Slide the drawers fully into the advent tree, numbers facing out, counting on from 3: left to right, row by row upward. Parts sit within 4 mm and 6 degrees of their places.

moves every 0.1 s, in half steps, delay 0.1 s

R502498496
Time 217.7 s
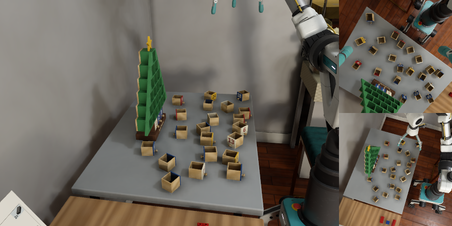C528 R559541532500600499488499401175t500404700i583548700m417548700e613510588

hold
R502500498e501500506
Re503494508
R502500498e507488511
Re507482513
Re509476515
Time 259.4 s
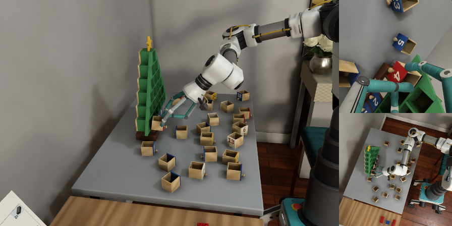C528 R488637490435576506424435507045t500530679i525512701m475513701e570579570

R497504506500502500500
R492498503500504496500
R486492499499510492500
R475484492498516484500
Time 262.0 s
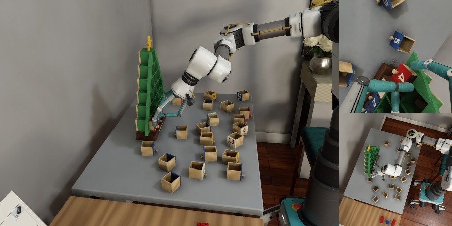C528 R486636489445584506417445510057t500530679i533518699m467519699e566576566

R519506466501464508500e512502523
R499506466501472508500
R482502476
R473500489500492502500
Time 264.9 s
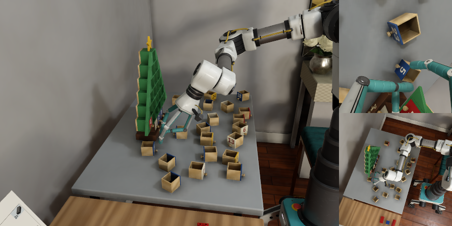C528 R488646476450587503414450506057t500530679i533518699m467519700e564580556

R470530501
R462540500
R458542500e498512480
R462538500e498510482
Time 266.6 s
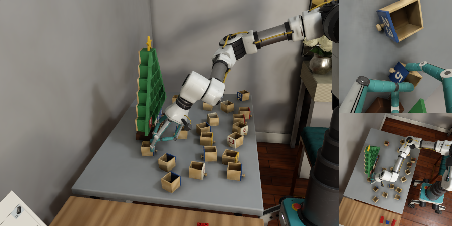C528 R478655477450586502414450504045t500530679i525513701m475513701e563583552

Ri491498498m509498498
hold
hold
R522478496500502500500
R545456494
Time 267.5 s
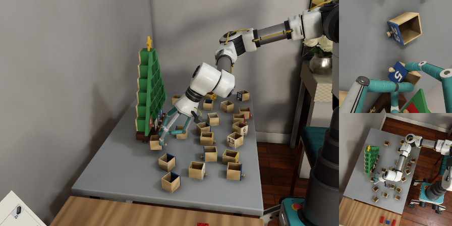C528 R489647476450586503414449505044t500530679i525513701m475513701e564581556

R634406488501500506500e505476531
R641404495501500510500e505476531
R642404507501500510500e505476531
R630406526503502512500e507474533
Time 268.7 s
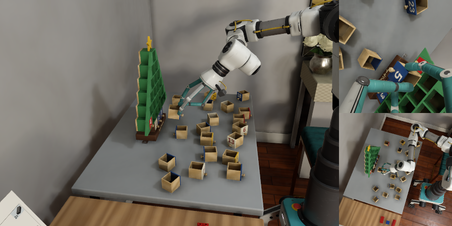C528 R503629497437577506423436505044t500530679i525512701m475513701e574575580

R442528517e504508502
hold
hold
R500498498500500502500
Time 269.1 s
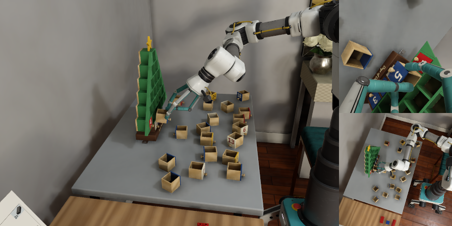C528 R493634500436577506423436504044t500530679i525512701m475513701e575576580

hold
hold
R502498498
R500504502500498502500
R493512509500496502500
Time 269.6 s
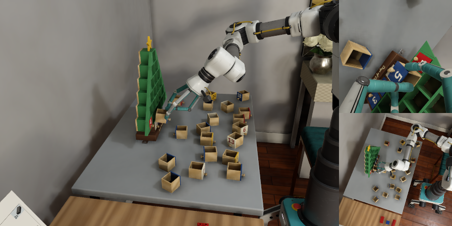C528 R493634500436576505424435504044t500530679i525512701m475513701e575577580

R491518515500496504500
R491516513
R493512509500498502500
R495506506
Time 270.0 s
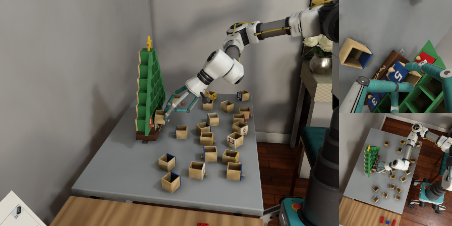C528 R491637503434575504425434503044t500530679i525512701m475513701e577578582

R494502503500502498500
R490496499499506494500
R482488494497512488500
R473482491496518480500
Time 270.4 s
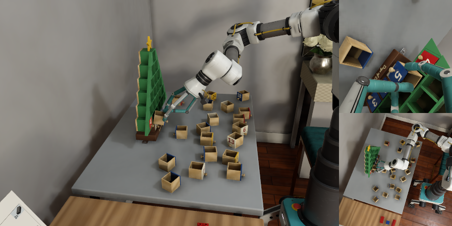C528 R490638503435576504424435504044t500530679i525512701m475513701e577578582

R465480491496520478500
R461482492496518480500e466474457
R466488495497512486500e475478468
hold
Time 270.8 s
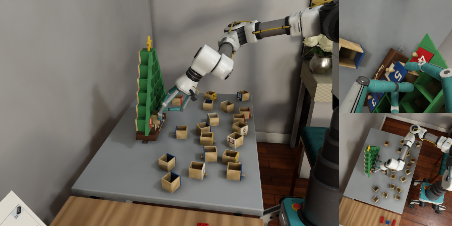C528 R485636503445583508418444513044t500530679i525512701m475513701e571575575

hold
hold
hold
Ri508505500m492505500
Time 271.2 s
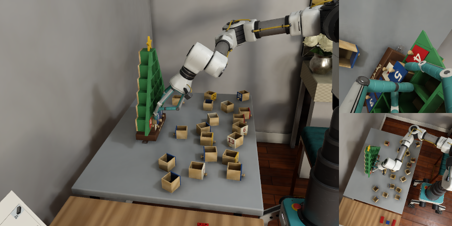C528 R483635503448585509417447516044t500530679i525512701m475512701e569573573

hold
Ri509504500m491505500
Ri505503499m495503499
Ri501502499m499501499
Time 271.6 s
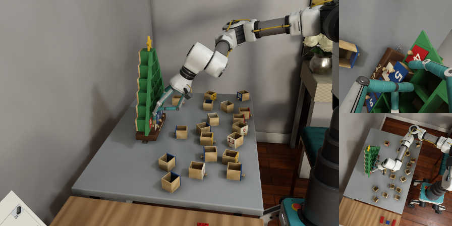C528 R483635502448585509417447516058t500530679i534517701m466518701e569573573

Ri499502499
Ri498501499m502500499
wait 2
R525500494502492502500
R547504488501482506500
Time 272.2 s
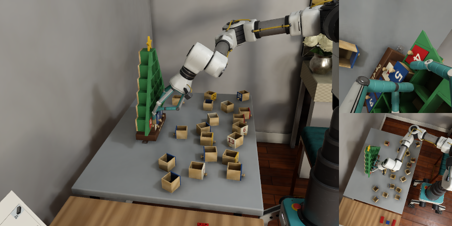C528 R483635502448585509417447515057t500530679i533519699m468518700e570573573

R554504479503472508500
R541502472501466510500
R517502465501466508500
R499504466499472506500
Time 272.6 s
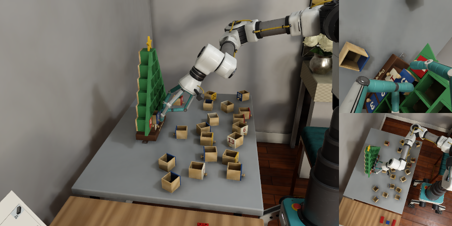C528 R489636499443582501418443502057t500530679i533519699m468518700e573575578

R484502476
R475500488500492502500e494494495
R470498497
R470498503
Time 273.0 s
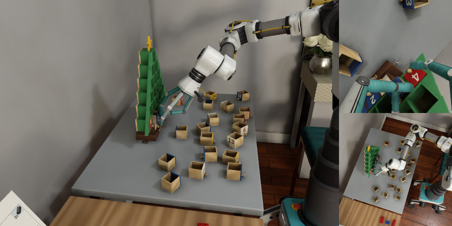C528 R487637495442581496419441494057t500530679i533519699m468518700e573575578

R476498504
R484498502
hold
hold
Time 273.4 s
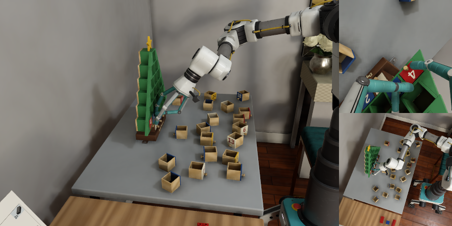C528 R483637496442581496419441494057t500530679i533519699m468518699e572574577

Rm498502500
Rm498504500
Rm497505501
Rm496506501
R519494494m495507501
R553490487m495508501
R568488484
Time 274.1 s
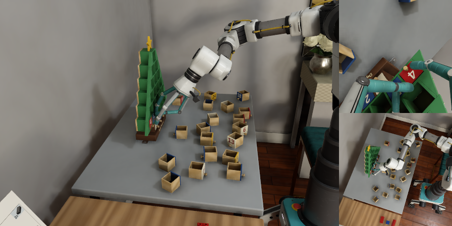C528 R484636495441581496419441494060t500530679i533519699m465523700e572574577

R555490487m502498500
Rm504494499
hold
R502498498
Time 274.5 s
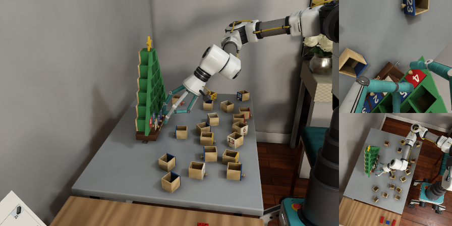C528 R492635494441581496419441494058t500530679i533519699m467520699e574575579

Rm501499500
Re500492502
R502500498
Re502490500
R502500498e506490499
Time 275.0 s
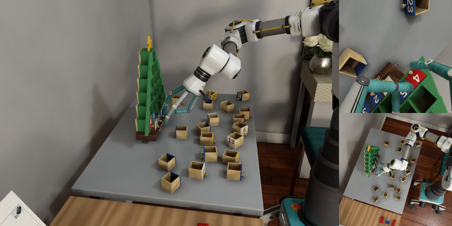C528 R492635494441581496419441494057t500530679i533519699m467519699e574574579

Re508486497
Re510484497
Re511480495
Re511478495
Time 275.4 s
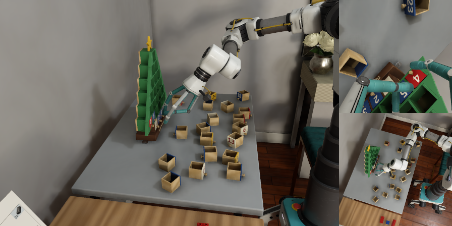C528 R492635494441581496419441494057t500530679i533519699m467519699e574572579

R502500496e511476493
Re511474493
Re511474493
Re511474493
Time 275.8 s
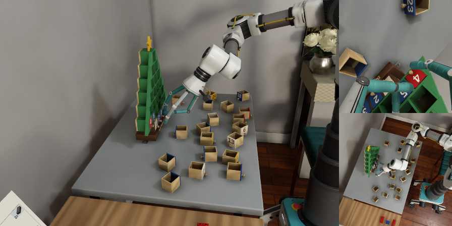C528 R492636494441581496419441494057t500530679i533519699m467519699e576568577

Re511474493
Re511474493
Re511474493
R502498498e511474493
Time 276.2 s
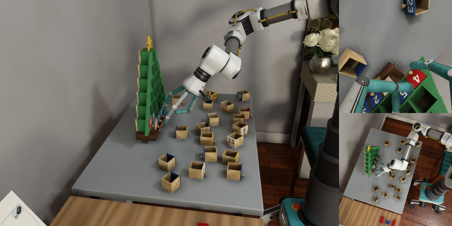C528 R492636494441581496419441494057t500530679i533519699m467519699e577564576

Re509474493
R502496498e507478495
Re504484496
R502496498
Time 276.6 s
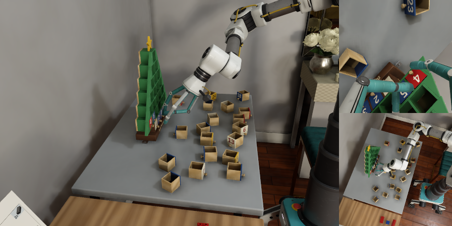C528 R492635494441581496419441494057t500530679i533519699m467519699e579560574

Re502494500
hold
hold
hold
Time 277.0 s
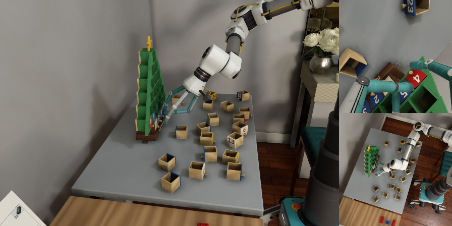C528 R492635494441581496419441494057t500530679i533519699m467519699e579558574

hold
R526496498498510496500
R556494499497520492500
R596494501493534487500e515516509
R628494502492544483500e519524510
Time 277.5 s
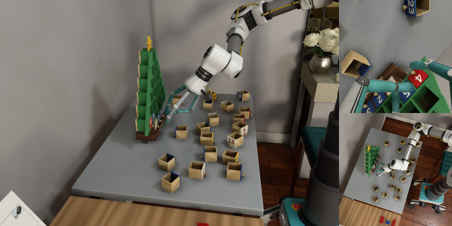C528 R495635494443582497418443499057t500530679i533519699m467519699e580559574

R648496502492552483500e522532506
R654498504494556483500e522540500
R656502505496558484500e523546492
R656504505495558485500e523552486
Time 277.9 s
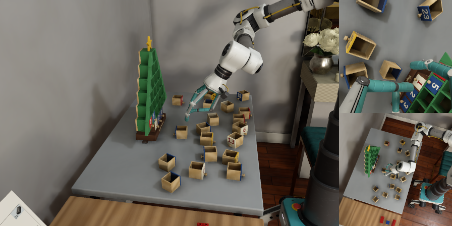C528 R518635495451587507416451524057t500530679i533519699m467519699e583564575

R656508503497558486500e526560478
R656512503499558488500e529566473
R656520503503560490500e519554468
R648528502505558492500e517550465
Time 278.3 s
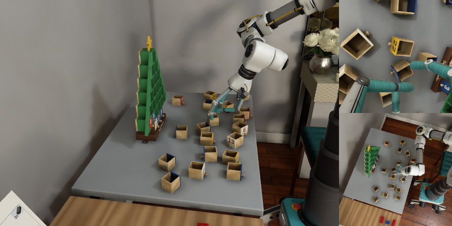C528 R544637497463591519425459551057t500530679i533519699m467519699e587574572

R620536501505552494500e513540469
R588540500504542496500e508528477
R550532501e501512486
Re499502494
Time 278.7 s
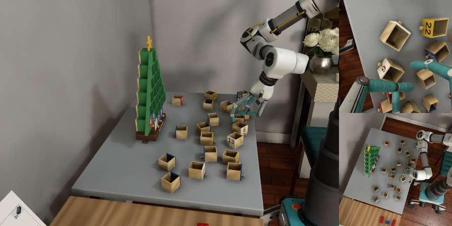C528 R568644499474591531444459572057t500530679i533519699m467519699e590581566

R508506499
R504500498500502500500
R502498498
hold
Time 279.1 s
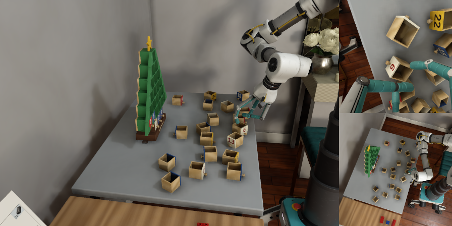C528 R569645499476591533446459574057t500530679i533519699m467519699e589582566

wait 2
R502524498
R502546500
R502556500
R502546500e508506503
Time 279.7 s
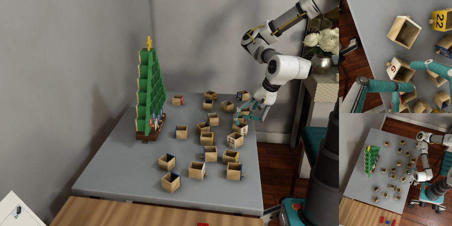C528 R569648499476591533446459574057t500530679i533519699m467519699e590583566

R502528498
R500514498
hold
hold
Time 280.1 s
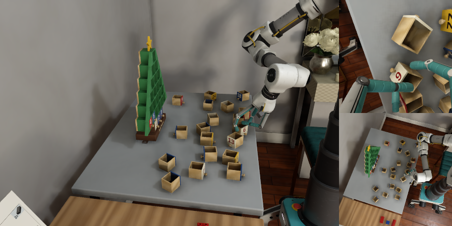C528 R569655499476591533446459574057t500530679i533519699m467519699e591584566

R502498498
hold
Ri494496501m506496501
hold
Ri494496501m507496501
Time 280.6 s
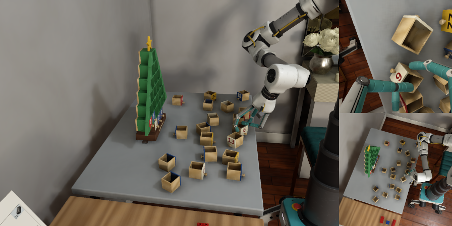C528 R569655499476591533446459574050t500530679i528516700m472516700e591584566

Ri493496500m507496500
Ri492496500m508495500
Ri491496499m509495499
Ri491497499
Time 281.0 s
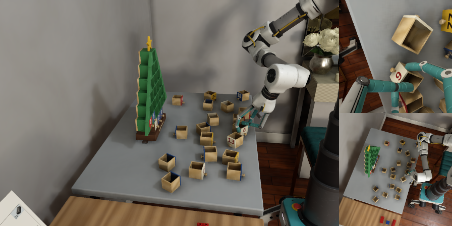C528 R569655499476591533446459574045t500530679i526513701m475513701e591584566

Rm508498499
Ri492498499
hold
hold
R502478498
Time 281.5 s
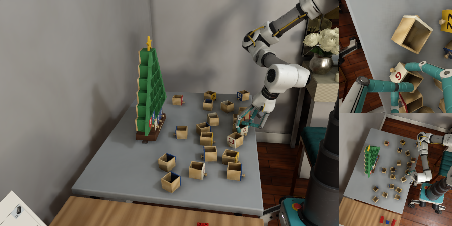C528 R569655499476591533446459574045t500530679i525513701m475513702e591584566

R500456498500498498500
R490436499500490500500
R474428504500482502500e478458522
R437426510500470504500e471434535
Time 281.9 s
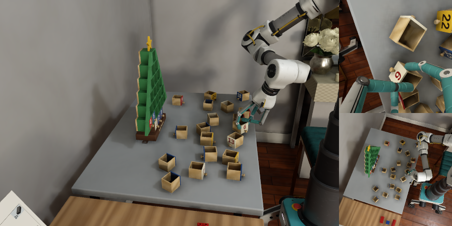C528 R569650499476591532445460573044t500530679i525512702m475512702e590582566

R398426515500460504500e467416547
R370438518502454504500e469408553
R357450523501450506500e479412554
R351462524503450508500e487420551
